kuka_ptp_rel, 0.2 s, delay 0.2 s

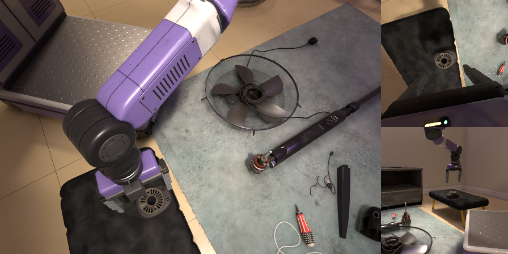R joints 22 62 105 88 -53 -70 -70, 512 -504 355, 9 -16 -98, 77 64 -3, 110. Torso joints 79. Camera 642 -551 872, -12 43 -89, 97 24 -1

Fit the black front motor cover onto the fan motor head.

PTP_REL {A1 0.12, A2 0.18, A3 0.04, A4 -0.07, A5 -0.19, A6 0.08, A7 -0.05}
SET_torso({t1 -17.8})
